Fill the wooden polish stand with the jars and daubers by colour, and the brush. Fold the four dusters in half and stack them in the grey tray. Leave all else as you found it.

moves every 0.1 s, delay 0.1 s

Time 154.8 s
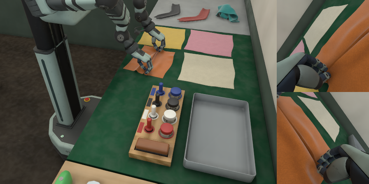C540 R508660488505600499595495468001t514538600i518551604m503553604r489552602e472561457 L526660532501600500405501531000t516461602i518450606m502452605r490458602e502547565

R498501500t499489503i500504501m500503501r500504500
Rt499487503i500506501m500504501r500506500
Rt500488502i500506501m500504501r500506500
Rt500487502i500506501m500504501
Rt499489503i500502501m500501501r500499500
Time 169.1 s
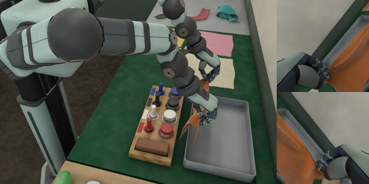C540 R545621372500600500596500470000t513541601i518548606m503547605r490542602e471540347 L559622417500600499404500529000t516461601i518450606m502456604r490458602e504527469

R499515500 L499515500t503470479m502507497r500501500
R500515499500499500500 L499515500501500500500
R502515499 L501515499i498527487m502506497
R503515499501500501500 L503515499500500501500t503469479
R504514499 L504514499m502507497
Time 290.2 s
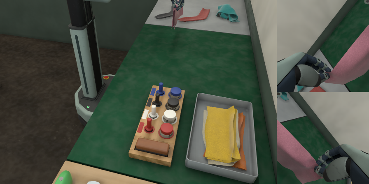C540 R549608548500600500596500471000t515535603i520548605m505547605r492536547e482532514 L562608592500600500404500529000t512459603i521452606m505448604r492464547e506514643

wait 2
B500499500
B501495500
B502489500
B503483500
B504477500
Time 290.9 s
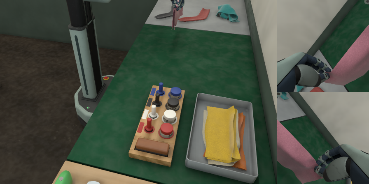C540 R548608546500600500596500471000t515535603i520548605m505547605r492536547e482532512 L562608590500600499404500529000t512459603i521452606m505448604r492464547e506514641

B505472501
B506466501
B507461500
B509456500
B509451501
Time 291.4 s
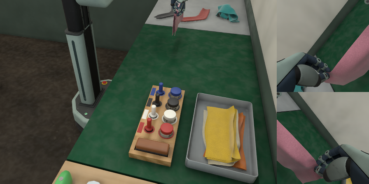C540 R547608526500600500596500471000t515535603i520548605m505547605r492536547e480532491 L560608570500600500404500529000t512459603i521452606m505448604r492464547e504514620

B510447501
B510443501
B511440501
B512437501
B512435501
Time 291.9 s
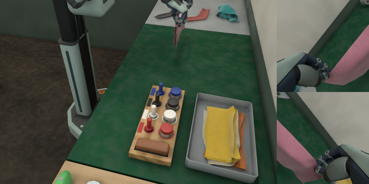C540 R544608495500600500596500472000t515535603i520548605m505547605r492536547e477532460 L557608539500600500404500528000t512459603i521452605m505448604r492464547e501514589

B512433501
B512432501
B513431500
B513430501
B513430501
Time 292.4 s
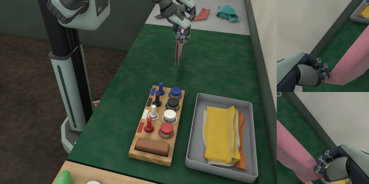C540 R541608462500600500596500472000t515535603i520548605m505547605r492536547e475532431 L554608506500600500404500528000t512459603i521452605m505448604r492464547e498514560

B512432501
B512433501
B512435501
B512437501
B511441501
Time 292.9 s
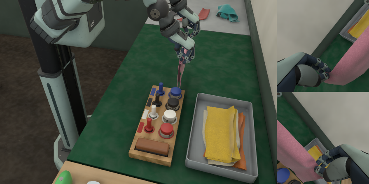C540 R538608426500600500596500472000t515535603i520548605m505547605r492536547e472532394 L551608470500600500404500528000t512459602i521452605m505448604r492464547e495514524

B510444501
B510447500
B509451500
B508456500
B507461501
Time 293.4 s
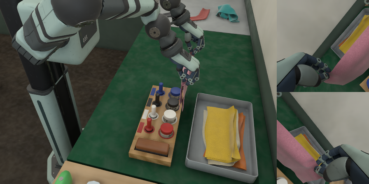C540 R536608395500600500596500472000t515535603i520548605m505547605r492536547e469532360 L548608439500600500404500527000t512459602i521452605m505448604r492464547e492514490

B506466501
B505472501
B504477500
B503483500
B502489500
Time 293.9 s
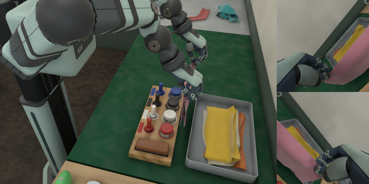C540 R535608382500600500596500473000t515535603i520548605m505547605r492536547e469532348 L547608426500600500404500527000t512459602i521452605m505448604r492464547e491514477

hold
hold
hold
hold
hold
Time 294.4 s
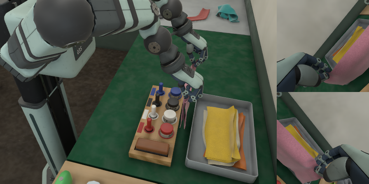C540 R535608381500600500596500473000t515535603i520548605m505547605r492536547e468532345 L547608425500600500404500527000t512459602i521452605m505448604r492464547e491514474

hold
hold
hold
hold
R499501501 L499501501
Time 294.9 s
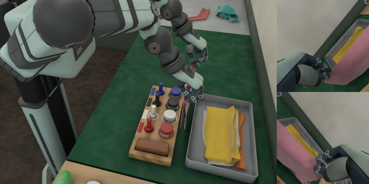C540 R535608380500600500596500473000t515535603i520548605m505547605r492536547e468532345 L547608424500600500404500527000t512459602i521452605m505448604r492464547e491514474

R498503500 L499503500
R498506499 L499506499
R498508499 L499508499
R498511499 L498511499
R498513499 L498513499
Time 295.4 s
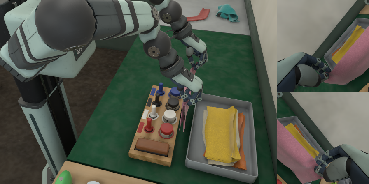C540 R534611380500600500596500473000t515535603i520548605m505547605r492536547e469533344 L547612423500600500404500527000t512459602i521452605m505448604r492464547e492515473

R497514498 L498514499500501500500
R497514498500501500500 L498515499
R497515499 L498515498
R498516499 L498516498
R498516498 L499515499
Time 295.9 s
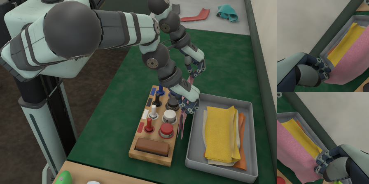C540 R534619379500600500596500472000t515535603i520548605m505547605r492536547e471536343 L546620422500600500404500528000t512459602i521452605m505448604r492464547e495519469

R498515498 L500515499
R500514498 L502515498
R503514497 L504514497500501500500
R508512497 L507512497
R510511497500501501500 L510510498500500501500
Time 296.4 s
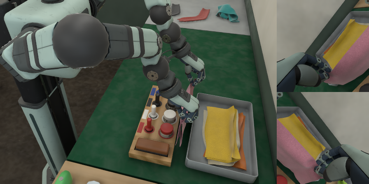C540 R534627377500600500596501472000t515535603i520548605m505547605r492536547e474541342 L548628421500600500404500529000t512459602i521452605m505448604r492464547e500524465

R512509497 L512509498
R513508497500500501500 L513508497
R513506496 L513506497500500500500
R513504496e506510500 L514505497
R514503496500500500500 L514503497
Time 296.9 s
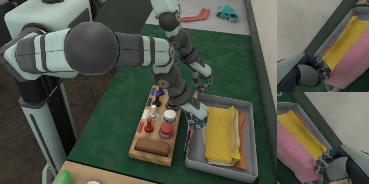C540 R542632375498600500596502471000t515535603i520548605m505547605r492536547e477545344 L555632418498600500404498529000t512459602i521452605m505448604r492464547e504529463

R514503496 L514503497500500501500
R514503496 L515503496
R514503497500500501500 L515503497
R514503496 L514503497
R514503496 L514503497501500500500
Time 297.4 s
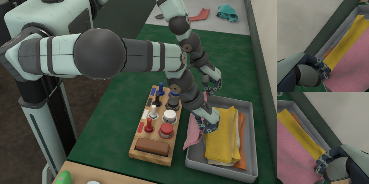C540 R550634373497600501596504471000t515535603i520548605m505547605r492536547e480548345 L563634416497600500404497529000t512459602i521452605m505448604r492464547e508534462

R514504496500500500500 L514504496
R514504496 L514504496500500501500
R514505496500500501500 L514505497
R514505497 L514505498500500501500
R513506496500500502500 L513506497500500502500
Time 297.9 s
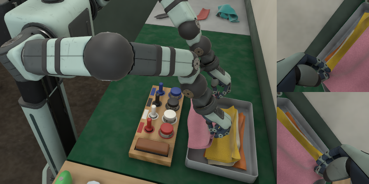C540 R559637370495600501596505471000t515535603i520548605m505547605r492536547e485552349 L572637413495600501404495529000t512459602i521452605m505448604r492464547e511542459

R513505496 L513506497
R513505496501500501500 L514505497501500501500
R513505496501500501500 L514505497501500501500
R513506496500500502500 L514506497500500502500
R514506496500500502500 L514506497500500502500
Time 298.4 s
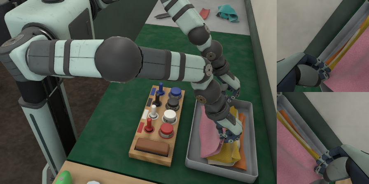C540 R565640368492600502595508471000t515535603i520548605m505547605r492536547e488556352 L578641411492600502404492528000t512459602i521452605m505448604r492464547e513548457

R514505497501500502500 L514506497501500502500
R513505497501500502500 L513506497501500502500
R511507496500500502500 L512506497
R510508497 L510507498500500501500
R508508498500500501500 L508508499500500501500
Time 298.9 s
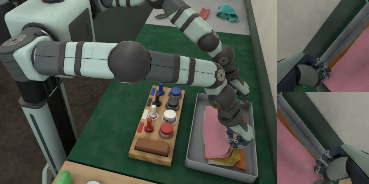C540 R573644366488599503595513471000t515535603i520548605m505547605r492536547e492562358 L586644409489599503405488529000t512459602i521452605m505448604r492464547e516559454

R507506498 L507507499500500501500
R504505499 L505505499
R502503499500500500500 L502503500500500500500
R500501500 L500501501
hold
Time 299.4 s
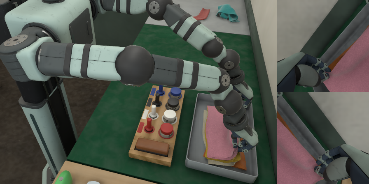C540 R576647365487599504595514472000t515535603i520548605m505547605r492536547e495568363 L589648408487599504405486529000t512459602i521452605m505448604r492464547e516569452

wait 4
R498499499
hold
hold
R498499500
hold
Lt504483492
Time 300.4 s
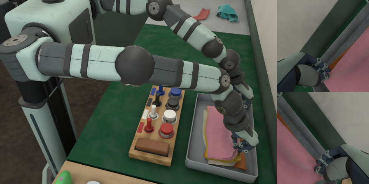C540 R576647364487599504595513472000t515535603i520548605m505547605r492536547e495568363 L589648408487599504405486528000t512459603i521452605m505448604r492464547e516569452

Rt500510496i498494498m499495497r500500502 Lt503492496i498506497m500503498r500500502
R499499500t498495500i499504499m500505499r500498505 L499499501t502509500i499496499m500497500r500502505
R501499500t498485501i500511500m500512500r500499506 L501499501t501521502i499490500m500494501r500501506
R502499500t498483502i500512500m500513500 L502499500t501523502i499489500m500493501
R503499500r500499505 L503499500r500501505
R503499500t500494500i500503500m500504500r500499503 L503499500t500507500r500501503
R502498500t500499500 L502498500i500499500
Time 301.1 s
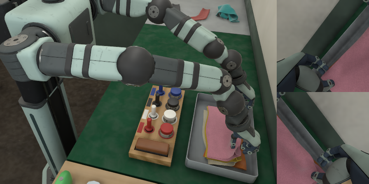C540 R578647364487599504595513471026t512520605i520559605m505559605r492535553e495569365 L591648408487599504405486528026t513480604i520441605m505441605r492466553e516572451

R501497500 L500498500
R499496500 L498495501500500500500
R498495500 L497495502
R498493500 L497493502
R498492501 L497492502
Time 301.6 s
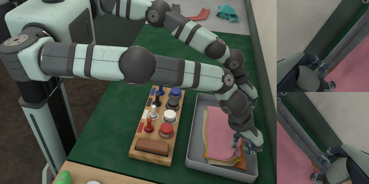C540 R579646364487599504595514472028t513519605i520560605m505560605r492534555e496569366 L592647407487599504405486529029t513481604i520440605m505440605r492466555e516574450

R497489501 L497489502
R497486501 L497486502
R495483501 L495483502
R493481502 L493481503
R488480503500500499500 L488479505499500498500
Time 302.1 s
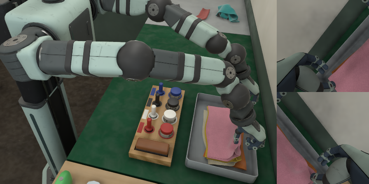C540 R579640364487599504595513472028t513519605i520560605m505560605r492534555e495565365 L592641407487599504405486529029t513481604i520440605m505440605r492466555e516568451

R484481505499500497500e490483482 L484480506499500496500
R480482505498500496500 L480481507499500496500
R477485507498500496500 L477484507499500496500
R477486507499500495500 L477485507499500495500
R478487507499500495500 L478487507498500495500
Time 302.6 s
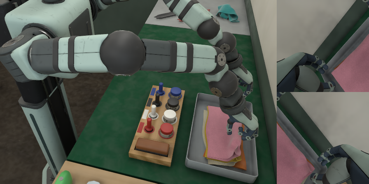C540 R570630366493600501596507471028t513519605i520560605m505560605r492534555e487552353 L583631410494600502404493529029t513481604i520440605m505440605r492466555e512545457

R480488506499500496500 L480488506498500496500
R483489506499500497500 L482489506499500497500
R486491505499500497500 L486491505500500498500
R488493504 L488493504500500498500
R491495503500500499500 L491495503499500498500
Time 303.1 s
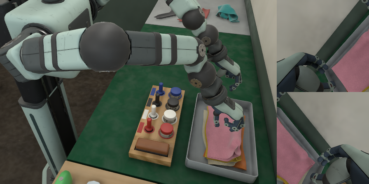C540 R562625369500600499596500471028t513519605i520560605m505560605r492534555e482547348 L575626413500600500404500529029t513481604i520440605m505440605r492466555e508536461

R494496502500500499500 L494496502
hold
hold
R499499501
hold
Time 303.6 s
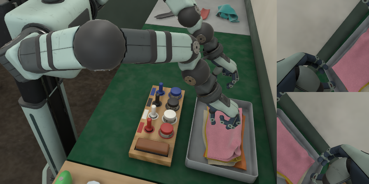C540 R559623369501600499596498471028t513519605i520560605m505560605r492534555e480545347 L573624413502600499404502529029t513481604i520440605m505440605r492466555e507534462

hold
hold
R499499502
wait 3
R501502500
R503505499
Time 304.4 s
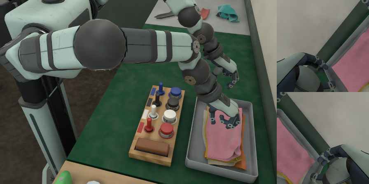C540 R559624370501600499596498471028t513519605i520560605m505560605r492534555e481546347 L573624413502600499404502529029t513481604i520440605m505440605r492466555e507534462

R504508497500500501500
R505510496
R508513496501500502500
R509515495501500502500
R510517494500500502500
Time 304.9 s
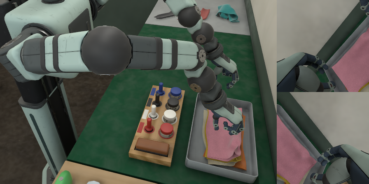C540 R563630367498600500596502471028t513519605i520560605m505560605r492534555e484550349 L573624413502600499404502529029t513481604i520440605m505440605r492466555e507534462

R511518494500500502500
R510519494501500502500
R507520495501500502500
R504521497
R502522499e506520502
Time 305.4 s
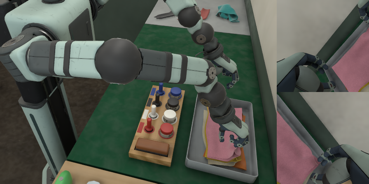C540 R568641364495600501596506471028t513519605i520560605m505560605r492534555e488558352 L573624413502600499404502529029t513481604i520440605m505440605r492466555e507534462

R500521500
R499520500
R499517500
R499513501
R498510501
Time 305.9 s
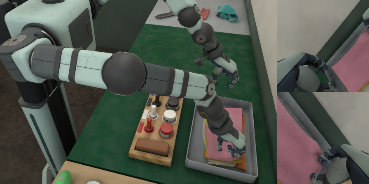C540 R569650364495600501596505471028t513519605i520559605m505560605r492534555e490564352 L573624413502600499404502529029t513481604i520440605m505440605r492466555e507534462

R499507501
hold
hold
hold
R498495500 L497498502t500504500i500496500m500496500
R498491500 L495497503t500508500i500492500m500492500e502500504
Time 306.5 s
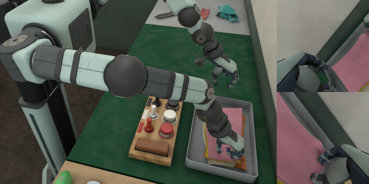C540 R569653364495600501596505471028t513519605i520559605m505560605r492534555e490567353 L573624413502600499404502529029t513481604i520440605m505440605r492466555e507534462

R499486501 L494495504t500511500i500489500m500489500
R499481501 L494494505t500512500i500489500m500489500
R499476501 L492493505t500512500i500489500m500489500
R498473501t500498500i500502500m500501500 L490491506t500512500i500489500m500489500
R495469502t500495500i500505500m500505500 L489490507t500512500i500489500m500488500
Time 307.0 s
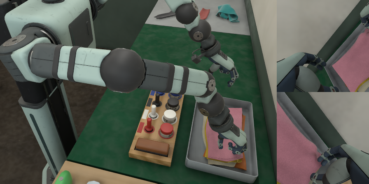C540 R569645364495600501596505471028t513519605i520559605m505560605r492534555e489561352 L570622415502600499404502529056t513495604i520426605m505426605r492466555e506531464

R490466503t500491500i500509500m500508500 L488489508t500511499i500489499m500488500
R483465504t500489500i500511500m500511500 L486488509t500508499i500492499m500491500
R477467505499500499500t500488500i500511500m500511500e485480488 L485487510500500501500
R472470506t500488500i500511500m500511500 L485486510
R470472507500500499500t500488500i500511500m500511500 L484486511
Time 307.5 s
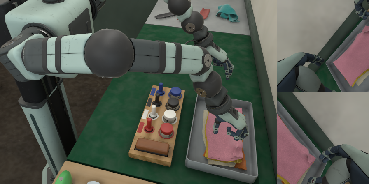C540 R562629365496600501596504471050t512508605i520571605m505571605r492534555e483550348 L564616419501600499404501529081t512510603i520411604m505411605r492466555e502524469

R469473507500500499500t500488500i500511500m500512500 L485487511
R469474507500500499500t500489498i500509499m500512500 L486487510
R470475507500500499500i500507499 L487489508
R472477506499500499500 L488490508
R476480505 L490491507
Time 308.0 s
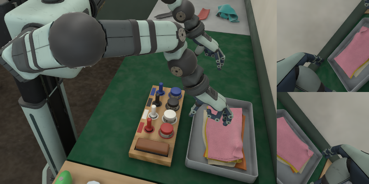C540 R547615369499600501596502471080t512492604i520587605m505588605r492534555e472539341 L557610424501600499404501529081t512510603i520411604m505411605r492466555e496518474

R479482505500500500500 L491492506500500501500
R483485505 L492494505
R486488504500500500500 L494494504
R489491502 L495496504
R492494502 L496497503
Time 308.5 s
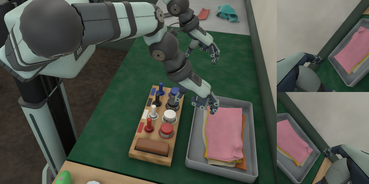C540 R536606371500600500596500471080t512490603i520589604m505589605r492534555e464533340 L552606427500600499404500529081t512510603i520411604m505411605r492466555e492514478

hold
hold
hold
hold
R499499501500500499500 L499499501
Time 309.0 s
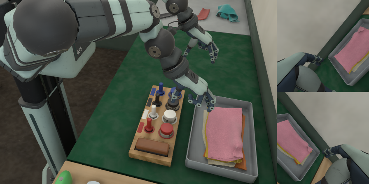C540 R535605371499600500596501471080t512490603i520589604m505589605r492534555e463532339 L552605427500600499404500529081t512510603i520411604m505411605r492466555e492514478

hold
hold
hold
hold
hold
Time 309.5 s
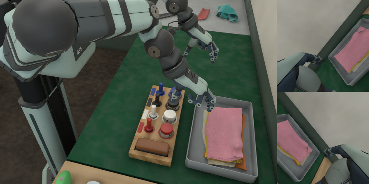C540 R535605371500600500596500471080t512490603i520589604m505589605r492534555e463532339 L552605427500600499404500529081t512510603i520411604m505411605r492466555e491514478

hold
hold
hold
hold
hold
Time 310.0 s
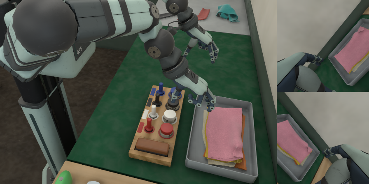C540 R535605371500600500596500471080t512490603i520589604m505589605r492534555e463532339 L552605427500600499404500529081t512510603i520411604m505411605r492466555e491514478

hold
hold
hold
hold
hold
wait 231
done
